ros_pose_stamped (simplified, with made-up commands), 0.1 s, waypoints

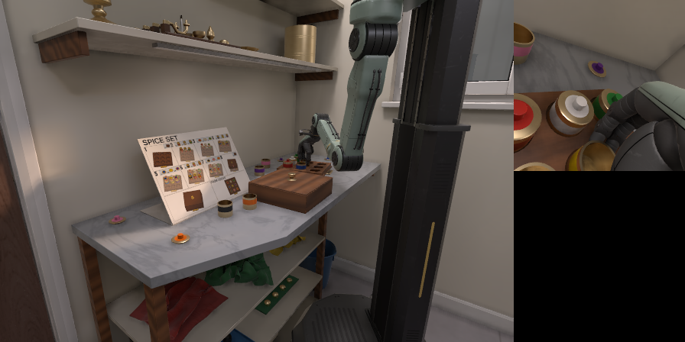R 206 -535 50, 0 0 -100, 29 -96 0, 44, tips 20 23 148, 30 87 149, 8 86 150, -14 51 67. Base. Camera 383 941 402, 6 -96 -27, -100 -6 0
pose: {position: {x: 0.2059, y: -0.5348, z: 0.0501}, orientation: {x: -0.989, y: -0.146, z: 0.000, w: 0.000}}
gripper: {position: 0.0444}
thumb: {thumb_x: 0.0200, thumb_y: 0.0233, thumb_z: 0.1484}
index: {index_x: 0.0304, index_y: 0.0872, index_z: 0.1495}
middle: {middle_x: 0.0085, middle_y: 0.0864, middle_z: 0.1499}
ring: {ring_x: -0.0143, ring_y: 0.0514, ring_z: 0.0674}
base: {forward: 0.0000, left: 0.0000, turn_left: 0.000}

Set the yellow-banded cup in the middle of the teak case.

pose: {position: {x: 0.2059, y: -0.5348, z: 0.0469}, orientation: {x: -0.988, y: -0.154, z: -0.002, w: -0.001}}
gripper: {position: 0.0300}
thumb: {thumb_x: 0.0207, thumb_y: 0.0343, thumb_z: 0.1466}
index: {index_x: 0.0299, index_y: 0.0821, index_z: 0.1485}
middle: {middle_x: 0.0084, middle_y: 0.0810, middle_z: 0.1481}
ring: {ring_x: -0.0138, ring_y: 0.0510, ring_z: 0.0676}
base: {forward: 0.0001, left: 0.0000, turn_left: 0.000}
